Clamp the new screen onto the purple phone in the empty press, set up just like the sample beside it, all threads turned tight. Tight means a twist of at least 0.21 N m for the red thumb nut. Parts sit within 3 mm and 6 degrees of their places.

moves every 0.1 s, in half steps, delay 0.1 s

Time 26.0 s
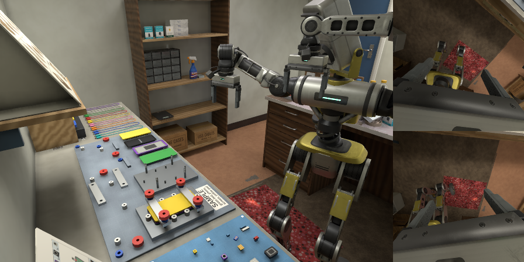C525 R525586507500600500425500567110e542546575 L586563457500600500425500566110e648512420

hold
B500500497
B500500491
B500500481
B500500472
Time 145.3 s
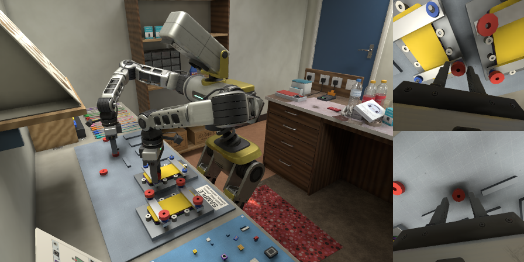C525 R399634498500600500470500595046e410556566 L457626431500600500504500400039e514550392

L500500500502382501500e500482507
L500500500502384501500
L502500501500384500500
L500500500500382500500
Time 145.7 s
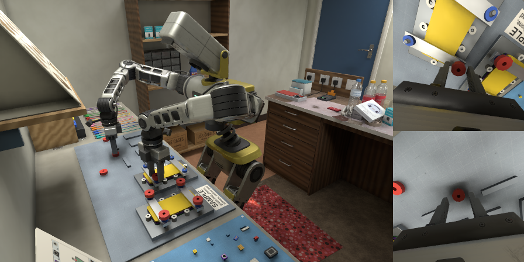C525 R399634498500600500470500595046e410556566 L457626431500600500580500440039e514547394

L500500500500382500500e497480510
L500500500500382500500
L500500500503382499500
L500500500502392501500e497480512
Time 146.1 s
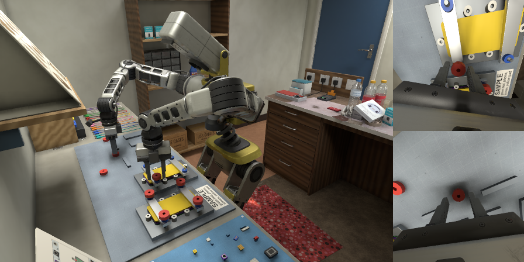C525 R399634498500600500470500595046e410556566 L457626431500600499599500515039e514543396

L500500500500434500500
L500498500500486500485
L500500500500548500500
L500500500500596500500
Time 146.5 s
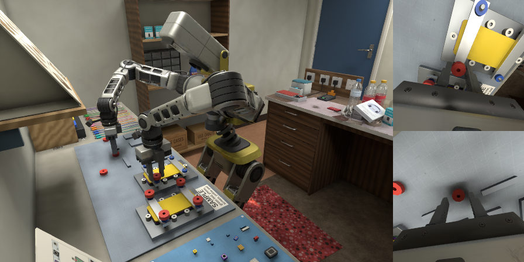C525 R399634498500600500470500595046e410556566 L457626431500600500583500556030e513541397

L500500500498614499500
L500500500498616499500
L500500500500618500490e502514492
L500500500500618500500
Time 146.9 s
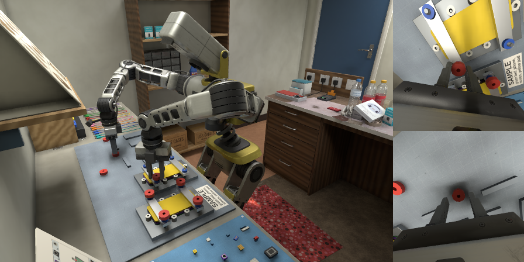C525 R399634498500600500470500595046e410556566 L457626431500600500597500474030e514545395

L500500500500618500500
L500500500500618500500
L500500500500616500500e500512496
L500500500500616500500
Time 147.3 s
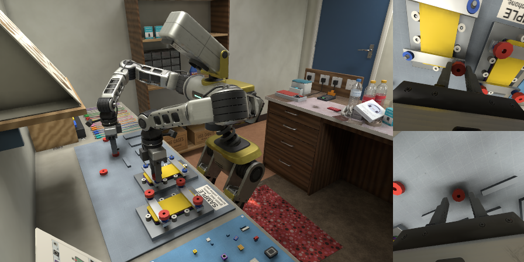C525 R399634498500600500470500595046e410556566 L458626431500600500550500413030e514549393

L500500500500618500500
L500500500499618502500e499512497
L500500500499618502500
L500500500498618499500
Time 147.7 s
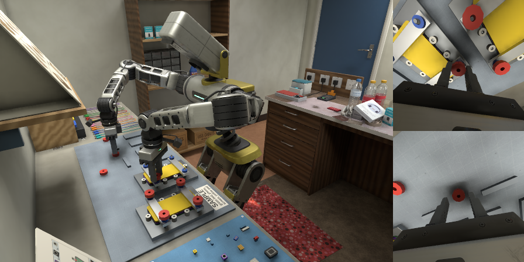C525 R399634498500600500470500595046e410556566 L458626431500600500454500411030e515552392

L500500500498618499500e499508497
L500500500499618502500
L500500500499618502500
L500500500500616500500e498508499
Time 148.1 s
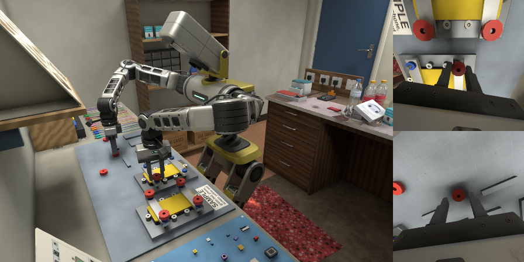C525 R399634498500600500470500595046e410556566 L457626431500600500402500481030e515554391

L500500500498616499500
L500500500498618499500
L500500500500618500500
L500500500500618500500e501506498
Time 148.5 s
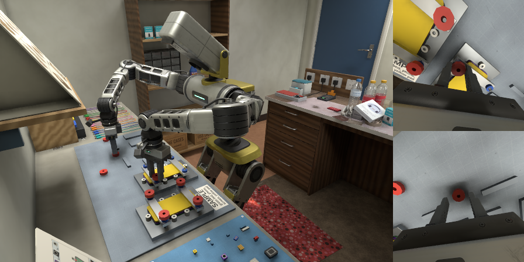C525 R399634498500600500470500595046e410556566 L457627431500600500423500564030e515557390

L500500500500618500500
L500500500500618500500
L500500500500618500500e501506498
L500500500500608500500
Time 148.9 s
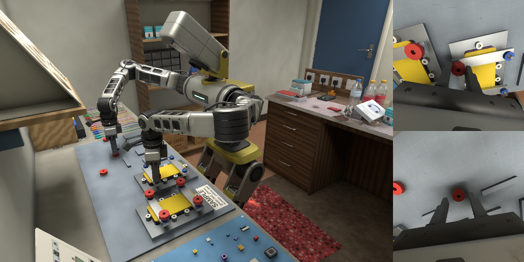C525 R399634498500600500470500595046e410556566 L457627431500600500502500600030e515559390

L500500500500568500500
hold
hold
hold
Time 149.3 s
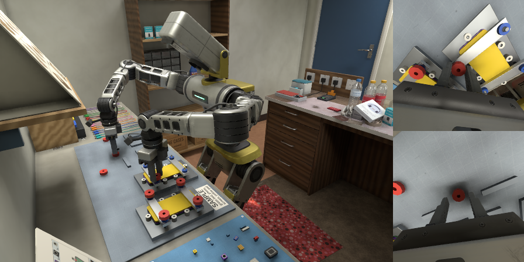C525 R399634498500600500470500595046e410556566 L457627431500600500542500591030e515559390

L500500500500450500510
L500500500500402500509e498490503
L500500500500384500500
L500500500500382500500
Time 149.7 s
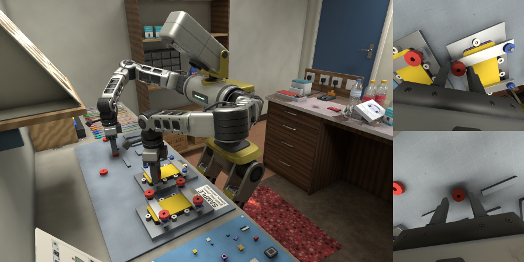C525 R399634498500600500470500595046e410556566 L457627431500600500496500600039e515559390

L500500500500382500500e498488503
L500500500500384500500
L500500500502384501500
L500500500502382501500
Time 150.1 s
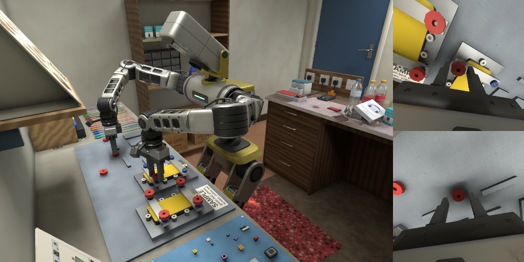C525 R399634498500600500470500595046e410556566 L457627431500600500420500559039e515556390

L500500500500382500500e497486505
L500500500500382500500
L500500500502382501500
L502500501502384501500e501488503
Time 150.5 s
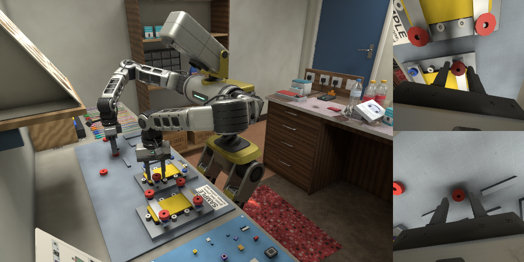C525 R399634498500600500470500595046e410556566 L457627431500600500403500474039e515554391

L500500500500384500500
L500500500500382500500
L500500500500382500500e500486504
L500500500502382501500
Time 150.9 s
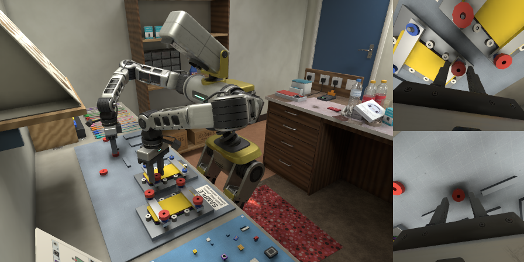C525 R399634498500600500470500595046e410556566 L458627431500600500460500408039e514552392

L500500500502382501500
L500500500500384500500e499484506
L500500500501384498500
L499500502500382500500
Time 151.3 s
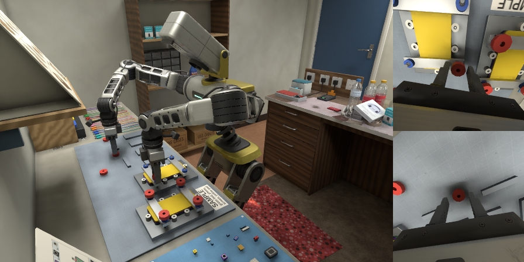C525 R399634498500600500470500595046e410556566 L458627431500600500546500411039e514549393

L500500500500382500500e498482508
L500500500500384500500
L500500500502382501500
L500500500502382501500e499480509
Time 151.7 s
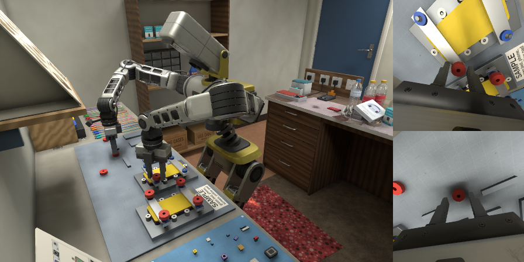C525 R399634498500600500470500595046e410556566 L457627431500600500595500469039e514546394

L500500500500382500500
L500498500500392500500
L500500500500434500500
L500500500500486500485
